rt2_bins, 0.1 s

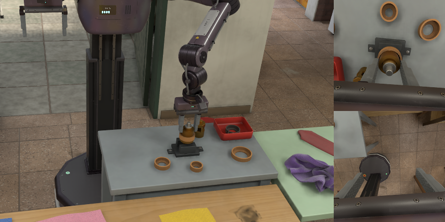R 448 -284 439, 0 0 -100, 0 -100 0, 110. L 558 193 102, 0 0 -100, -1 -100 0, 44. Base. Camera 1930 -336 1094, -80 26 -53, 26 96 8

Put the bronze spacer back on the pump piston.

0 128 128 128 128 128 128 0 128 128 125 128 128 128 168 128 128 128
